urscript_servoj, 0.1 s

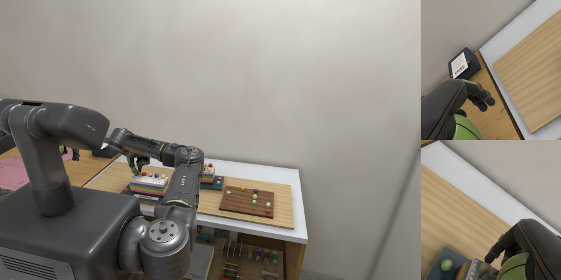R joints 93 -6 -87 74 55 -89 83, 529 130 962, 0 0 -100, 100 -7 0, 5, tips 14 32 125, 16 61 126, 6 44 70, -10 41 62, -21 40 56. L joints 67 84 -48 115 78 -76 30, 444 393 1012, 0 0 -100, -100 1 0, 69, tips 15 -5 124, 23 -89 125, 6 -88 125, -10 -40 66, -22 -39 60. Torso joints 363. Base. Camera -303 -392 1536, 88 22 -42, 24 -97 1
servoj([1.6263, -0.1058, -1.5173, 1.2933, 0.9663, -1.5548, 1.4555]) # right
rq_move(242) # right
set_thumb([0.014, 0.032, 0.125]) # right
set_index([0.016, 0.061, 0.126]) # right
set_middle([0.006, 0.044, 0.070]) # right
set_ring([-0.010, 0.041, 0.062]) # right
set_little([-0.021, 0.040, 0.056]) # right
servoj([1.1722, 1.4612, -0.8392, 2.0066, 1.3527, -1.3312, 0.5173]) # left
rq_move(73) # left
set_thumb([0.015, -0.005, 0.124]) # left
set_index([0.023, -0.089, 0.125]) # left
set_middle([0.006, -0.088, 0.125]) # left
set_ring([-0.010, -0.040, 0.066]) # left
set_little([-0.022, -0.039, 0.060]) # left
set_torso([0.363])
set_base([0.000, 0.000, 0.0000])

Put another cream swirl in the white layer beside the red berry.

servoj([1.6239, -0.1053, -1.5190, 1.2940, 0.9639, -1.5532, 1.4567]) # right
rq_move(238) # right
set_thumb([0.015, 0.030, 0.125]) # right
set_index([0.016, 0.063, 0.126]) # right
set_little([-0.021, 0.039, 0.056]) # right
rq_move(72) # left
set_middle([0.006, -0.089, 0.125]) # left
set_base([0.000, 0.000, -0.0004])
